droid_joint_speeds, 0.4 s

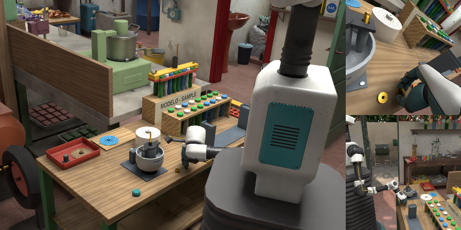R joints -16 23 100 -15 -76 83, 309 -452 21, 1 -1 -100, 31 -95 1, 14, tips 15 31 124, 24 59 126, 7 61 125, -10 41 62, -21 39 56. Torso joints 447. Base. Camera 47 845 881, 22 -87 -43, -96 -28 6

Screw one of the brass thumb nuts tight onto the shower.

[-0.34, 0.72, 0.65, 0.66, 0.18, -0.46, 1.00, 0.002, 0.003, -0.002, 0.000, 0.000, 0.000, -0.002, -0.003, -0.002, 0.000, 0.000, -0.006, -0.001, 0.000, -0.004, 0.000, 0.000, 0.000, 0.000]
